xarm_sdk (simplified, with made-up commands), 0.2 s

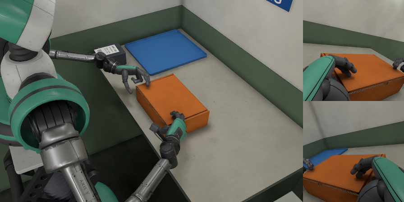R 425 -118 97, 3 86 -52, 95 13 27, 65, tips 15 6 124, 23 87 125, 6 86 125, -10 40 66, -22 39 60. L 427 119 97, 1 -86 -51, -95 15 -27, 66, tips 14 -6 124, 24 -87 126, 6 -86 125, -10 -40 66, -21 -39 60. Base. Camera -5 -806 957, 35 65 -68, 88 -48 -1
right.set_servo_cartesian([424.8, -118.0, 97.1, 152.4, -54.3, 120.8])
right.set_gripper_position(576)
right.move_thumb(14.8, 6.5, 124.0)
right.move_index(23.4, 86.7, 125.3)
right.move_middle(6.0, 86.4, 125.0)
right.move_ring(-9.7, 40.0, 65.9)
right.move_little(-21.6, 38.7, 59.5)
left.set_servo_cartesian([426.6, 118.6, 97.2, -151.9, -54.5, -122.8])
left.set_gripper_position(580)
left.move_thumb(14.4, -6.3, 124.2)
left.move_index(24.1, -87.3, 125.7)
left.move_middle(6.1, -86.4, 125.4)
left.move_ring(-9.9, -40.4, 66.3)
left.move_little(-21.4, -39.3, 59.8)
base.move(0.0, 0.0, 0.0)

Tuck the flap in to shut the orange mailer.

right.set_servo_cartesian([423.0, -119.3, 93.8, 152.5, -54.3, 120.8])
right.set_gripper_position(570)
right.move_thumb(15.1, 6.5, 123.9)
right.move_index(23.4, 86.2, 125.3)
right.move_middle(5.5, 84.1, 124.9)
right.move_ring(-9.7, 40.0, 66.0)
right.move_little(-21.4, 38.7, 59.6)
left.set_servo_cartesian([424.9, 119.6, 93.8, -152.1, -54.3, -122.6])
left.set_gripper_position(573)
left.move_thumb(14.3, -6.3, 124.9)
left.move_index(24.1, -86.5, 125.6)
left.move_middle(6.6, -86.0, 125.3)
left.move_ring(-9.9, -40.4, 66.4)
left.move_little(-21.5, -39.4, 60.0)
base.move(0.1, 0.0, 0.0)
